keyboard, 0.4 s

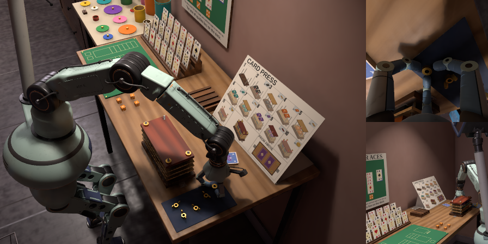R 114 1076 742, 0 100 1, -69 0 -73, 28, tips 0 -22 132, 19 11 132, -19 11 133. Base. Camera 1079, 0 71 71, 100 0 0

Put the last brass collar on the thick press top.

> x12 thumb 0 6 0 index -6 -3 0 middle 5 -3 0
